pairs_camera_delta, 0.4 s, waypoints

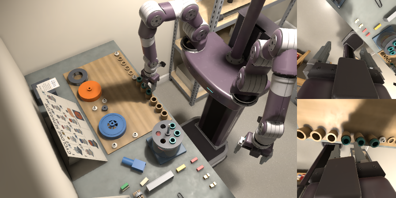R 7 -71 1509, -2 57 82, -75 -55 36, 45. L 403 223 1057, -1 57 82, -90 -36 24, 94. Base. Camera 1313, 1 -57 -82

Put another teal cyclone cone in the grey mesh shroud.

R: position x=+0 y=+21 z=+31 | L: position x=-1 y=+0 z=+0 | base forward=+0 left=+0 turn_left=+0.0
